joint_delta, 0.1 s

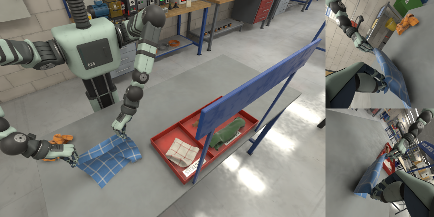R joints 136 35 -9 104 -23 -29 -104, 466 -279 161, 15 -1 -99, 17 99 2, 0, tips 13 30 106, 18 42 105, 4 41 107, -11 38 102. L joints 123 2 34 103 -4 -1 -71, 465 -64 162, 15 -1 -99, -15 99 -4, 0, tips 12 -37 104, 20 -46 107, 4 -33 103, -10 -38 102. Torso joints 835. Base. Camera 922 -155 770, -58 39 -72, 57 82 -1

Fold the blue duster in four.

R499499491515500505491500t503535483i498481490m500488493r500500500 L496500499513498503500500t504472485i496522490m500504498r500500500 B500500500
